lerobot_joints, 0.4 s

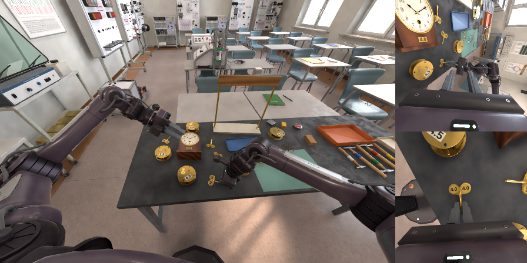R joints 67 31 -83 95 -69 -13 -118, 454 -18 15, 2 31 -95, 100 -8 0, 6. L joints 49 59 -33 94 -79 30 -53, 509 185 237, 7 -84 -53, 5 -53 85, 30. Torso joints 712. Base. Camera 137 21 628, 71 17 -68, 23 -97 0
{"right_j1.pos": 66.5, "right_j2.pos": 30.9, "right_j3.pos": -83.4, "right_j4.pos": 95.4, "right_j5.pos": -68.8, "right_j6.pos": -12.7, "right_j7.pos": -117.7, "right_grip.pos": 6, "left_j1.pos": 49.0, "left_j2.pos": 59.2, "left_j3.pos": -33.3, "left_j4.pos": 94.2, "left_j5.pos": -78.5, "left_j6.pos": 30.4, "left_j7.pos": -52.9, "left_grip.pos": 27, "t1.pos": 712.1, "forward.pos": 0.0, "left.pos": 0.0, "turn_left.pos": 0.0}

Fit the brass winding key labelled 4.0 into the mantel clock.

{"right_j1.pos": 68.9, "right_j2.pos": 32.3, "right_j3.pos": -80.6, "right_j4.pos": 98.0, "right_j5.pos": -71.2, "right_j6.pos": -9.5, "right_j7.pos": -116.2, "right_grip.pos": 0, "left_j1.pos": 49.0, "left_j2.pos": 59.2, "left_j3.pos": -33.2, "left_j4.pos": 94.2, "left_j5.pos": -78.5, "left_j6.pos": 30.4, "left_j7.pos": -52.9, "left_grip.pos": 27, "t1.pos": 712.2, "forward.pos": 0.0, "left.pos": 0.0, "turn_left.pos": 0.0}
